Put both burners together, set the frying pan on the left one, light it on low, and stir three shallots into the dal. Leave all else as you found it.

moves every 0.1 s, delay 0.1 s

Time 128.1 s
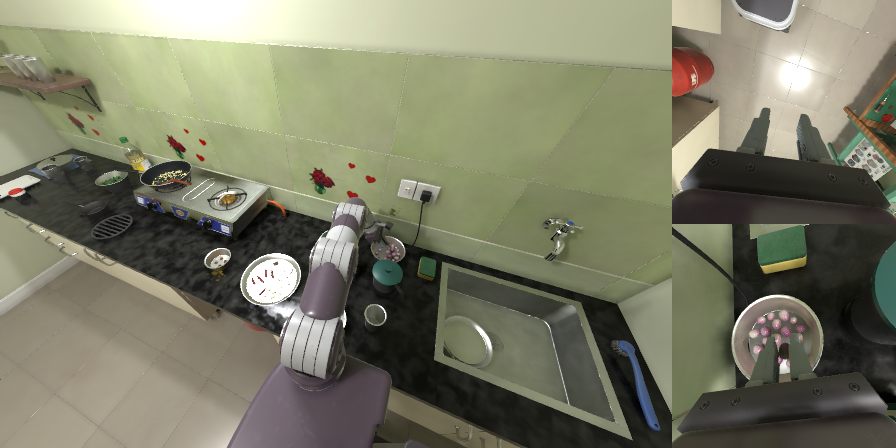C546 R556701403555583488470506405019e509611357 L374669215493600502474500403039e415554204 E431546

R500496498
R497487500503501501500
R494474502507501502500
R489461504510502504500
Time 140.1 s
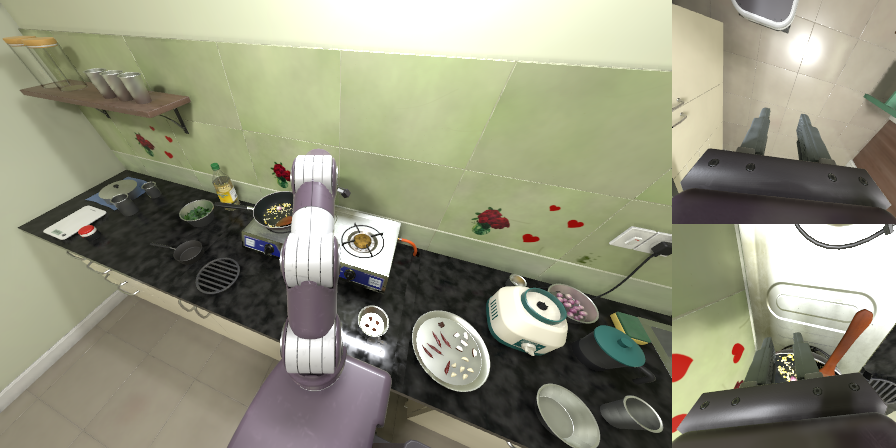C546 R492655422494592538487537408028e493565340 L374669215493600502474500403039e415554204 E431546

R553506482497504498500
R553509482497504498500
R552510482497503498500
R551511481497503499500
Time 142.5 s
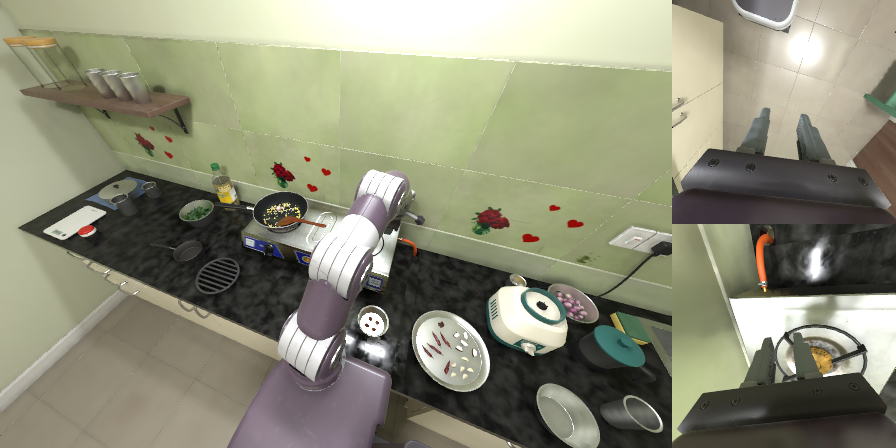C546 R553669401501596529475528407028e522573336 L374669215493600502474500403039e415554204 E431546

B488500500
B481500500
B475500501
B468500501
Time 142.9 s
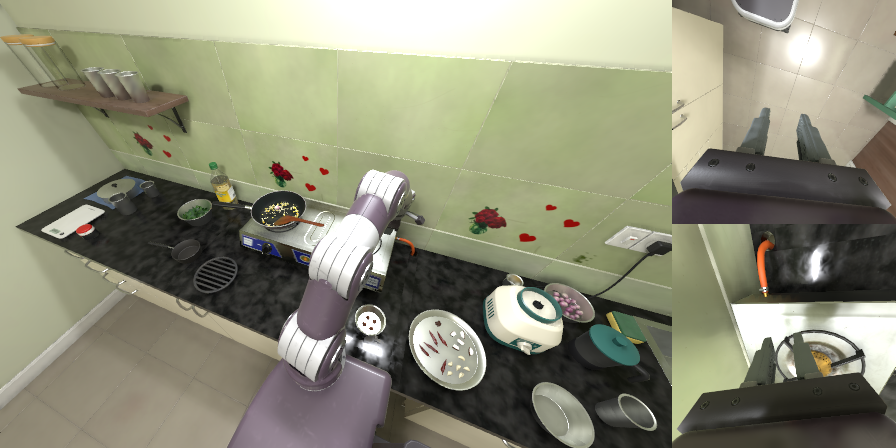C546 R553669401502596529475528407028e524573335 L375669215494600502474500403039e417554203 E431546

B462500500
B457500500
B452500501
B447500501
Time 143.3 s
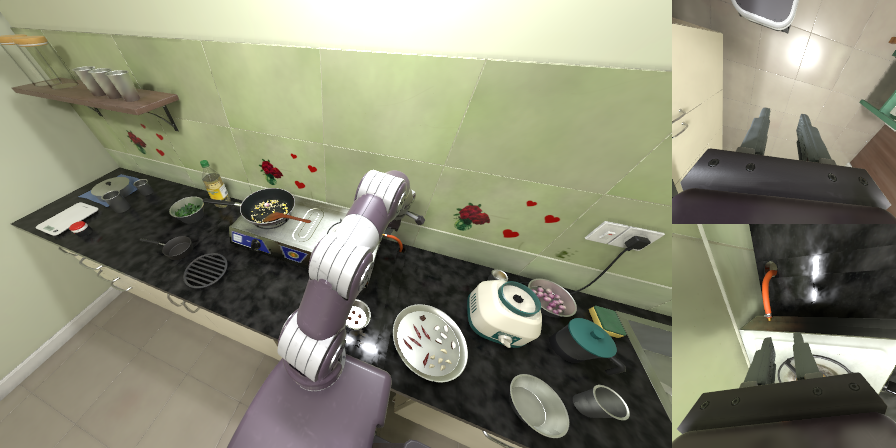C546 R553669401502596529475528407028e525573335 L374669215493600502474500403039e418554203 E431546

B442500501
B438500501
B434500501
B431500501
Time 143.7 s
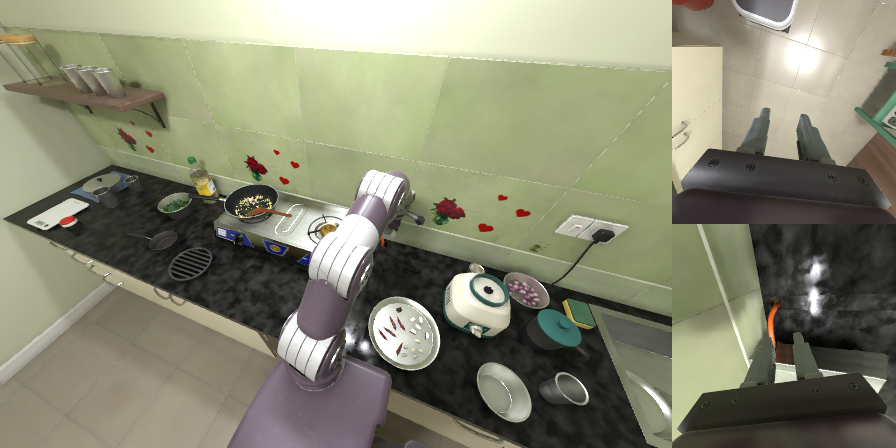C546 R553669401502596529475528407028e525573335 L374669215493600502474500403039e418554203 E431546

B428500501
B426500501
B424500501
B423500501
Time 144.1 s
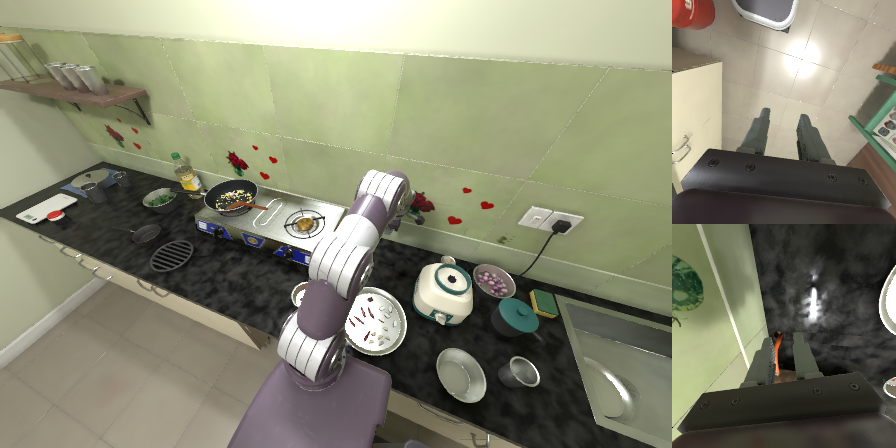C546 R553669401501596529475528407028e526573335 L374669215493600502474500403039e419554203 E431546

B423500501
B424500501
B425500501
B426500501
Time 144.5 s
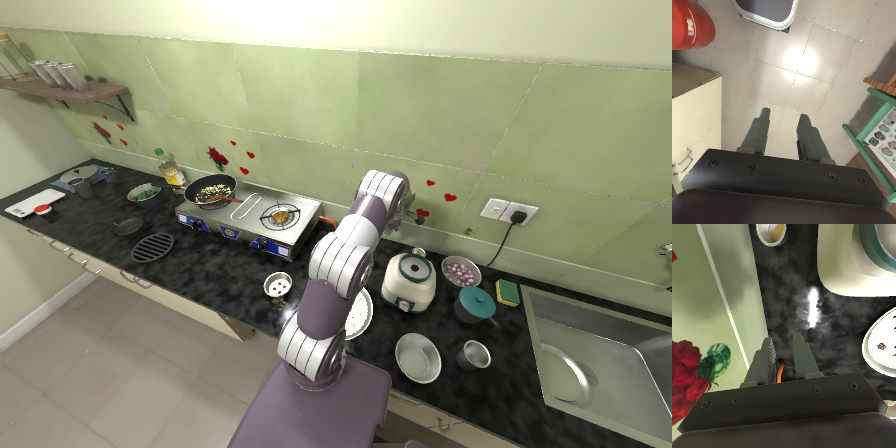C546 R553669401501596529475528407028e525573335 L374669215493600502474500403039e418554203 E431546

B428500501
B430500501
B433501501
B437501501
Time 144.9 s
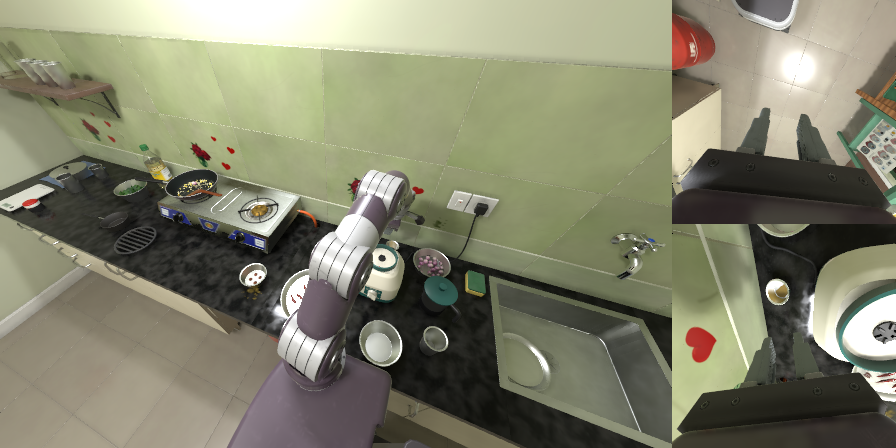C546 R553669401501596529475528407028e525573335 L374669215493600502474500403039e417554203 E431546

B441500500
B445500500
B450500501
B456500501
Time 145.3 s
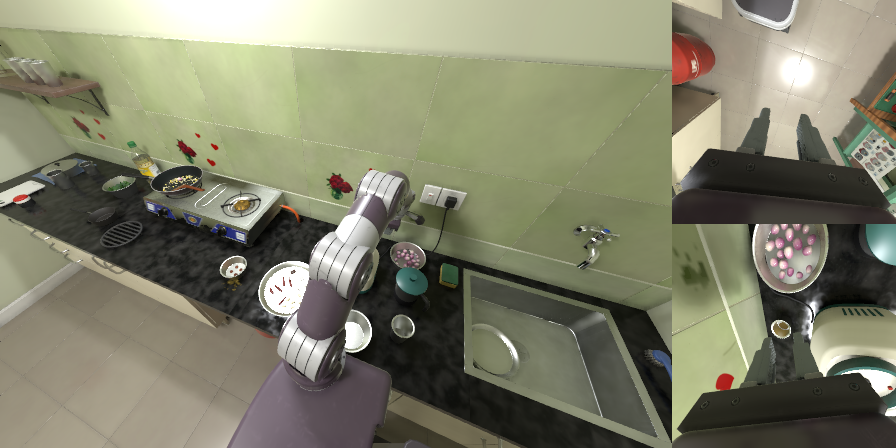C546 R553669401501596529475528407028e523573336 L374669215493600502474500403039e416554204 E431546

B462500501
B467500500
B473500500
B480500500
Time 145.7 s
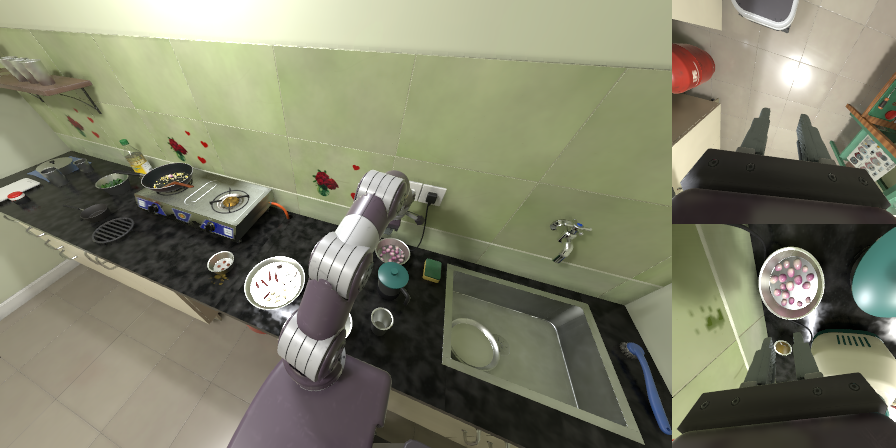C546 R553669401501596529475528407028e522573336 L374669215493600502474500403039e415554204 E431546

B487500500
B493500500
hold
hold
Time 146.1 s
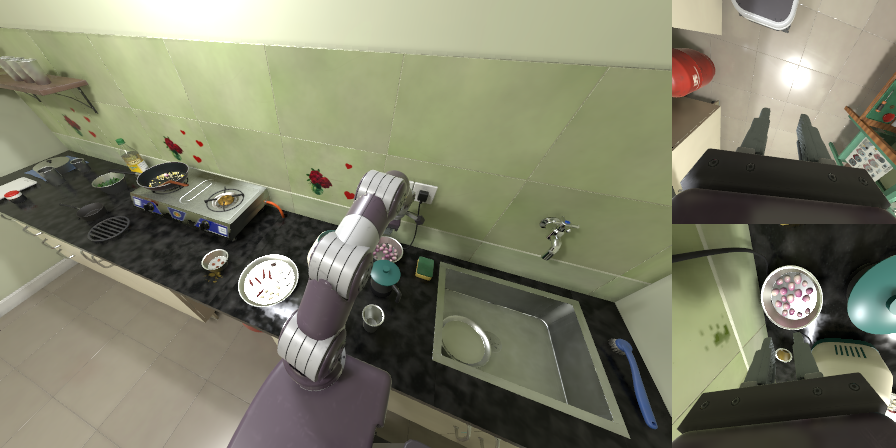C546 R552669401501596529475528407028e521573337 L374669215493600502474500403039e414554205 E431546

hold
hold
hold
R500509498498500502500
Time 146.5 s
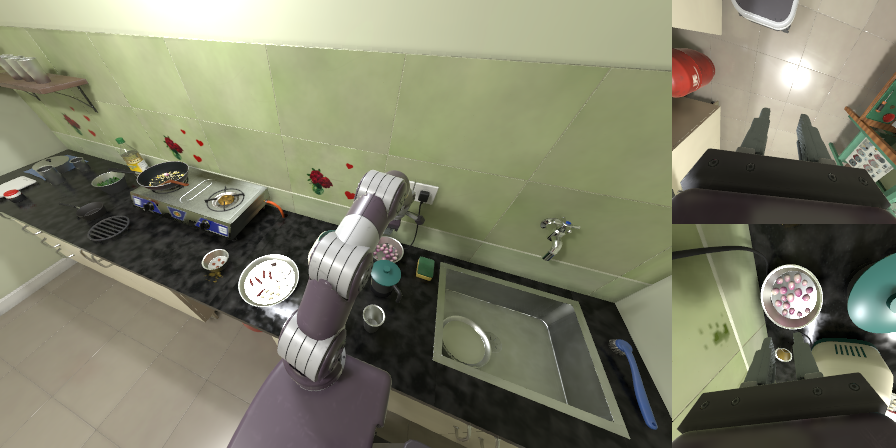C546 R553669401501596529475528407028e522573336 L374669215493600502474500403039e415554204 E431546

R499521497497500503500
R500533497495499505500
R500540497494499506497
R500544496493499507500
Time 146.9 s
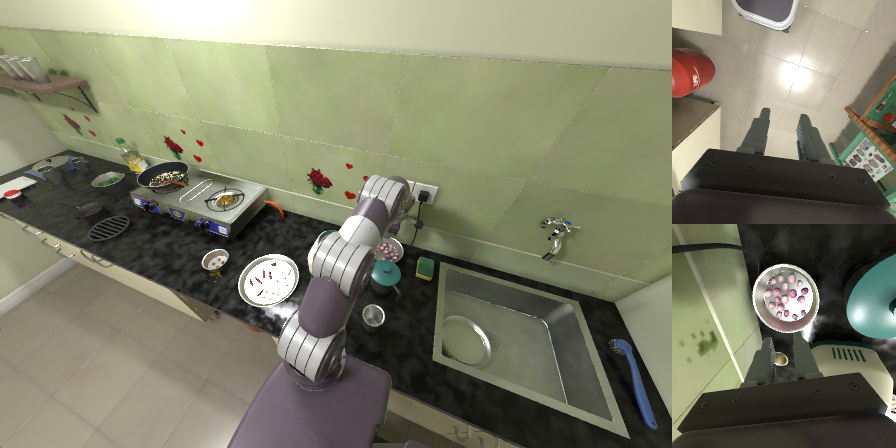C546 R553679401496597523475521406028e526583341 L374669215493600502474500403039e415554204 E431546

R499545496493500507500
R499543496493500507500
R499540496494499506500
R499531496496499505500
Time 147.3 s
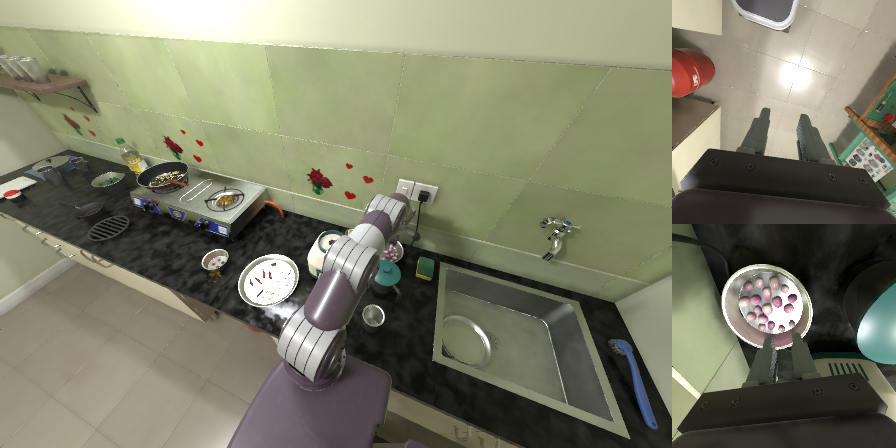C546 R552698399485598512474508404025e530602346 L374669215493600502474500404039e414554204 E431546

R499521497497500503500
R500510498499500502500
hold
hold
